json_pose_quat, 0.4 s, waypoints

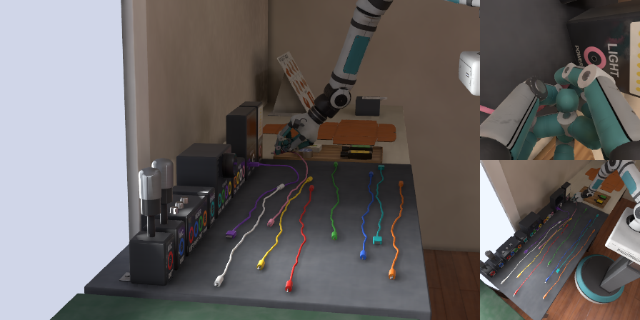R 672 -306 40, 68 0 -73, 23 -95 21, 14, tips 0 13 126, 9 -8 145, 4 13 147, 14 -10 105, 22 8 81. Base. Camera 359 1984 519, 19 -96 -21, -98 -19 0
{"arm": {"position": [0.672, -0.306, 0.040], "rotation": [0.058, 0.918, 0.149, 0.362], "gripper": 0.014, "thumb": [0.000, 0.013, 0.126], "index": [0.009, -0.008, 0.145], "middle": [0.004, 0.013, 0.147], "ring": [0.014, -0.010, 0.105], "little": [0.022, 0.008, 0.081]}, "base": [0.000, 0.000, 0.000]}

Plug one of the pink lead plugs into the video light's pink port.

{"arm": {"position": [0.671, -0.305, 0.040], "gripper": 0.032, "thumb": [0.000, 0.027, 0.102], "index": [0.019, -0.011, 0.145], "middle": [0.010, 0.021, 0.147], "ring": [0.013, -0.017, 0.093], "little": [0.020, 0.006, 0.093]}}
